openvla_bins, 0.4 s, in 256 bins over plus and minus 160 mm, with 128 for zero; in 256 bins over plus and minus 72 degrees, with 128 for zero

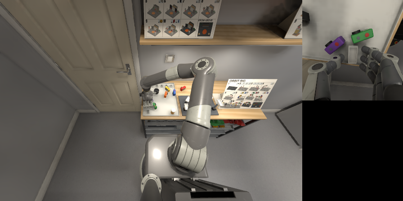R -34 23 985, 1 58 82, 13 81 -57, 46, tips 0 -36 176, 30 34 178, 0 33 178, -30 33 178. Base. Camera 896, 0 -55 -84

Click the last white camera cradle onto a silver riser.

128 138 143 128 128 128 77 128 128 128 128 128 128 128 128 128 128 128 128 128 128 128
